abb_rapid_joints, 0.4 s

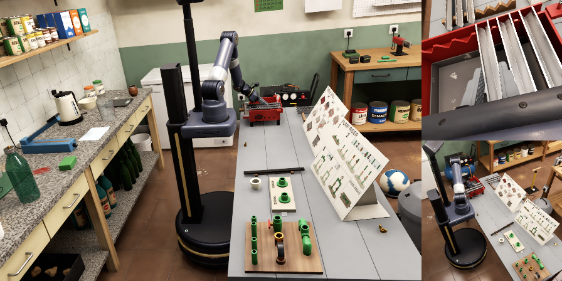R joints -71 57 99 -89 46 -32, 358 382 121, 77 2 -64, 3 -100 1, 24. Torso joints 586. Base. Camera 323 -1738 914, -16 88 -44, 99 12 -10
MoveAbsJ [-71.3,56.8,99.3,-88.6,46.0,-32.3], vmax, fine, tool0;
g_MoveTo 23.7;
Set_torso [585.6];
Set_base [0.0,0.0,0.0];

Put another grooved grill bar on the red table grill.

MoveAbsJ [-71.4,57.1,99.1,-88.6,46.1,-32.2], vmax, fine, tool0;
g_MoveTo 38.7;
Set_base [0.0,0.1,0.0];
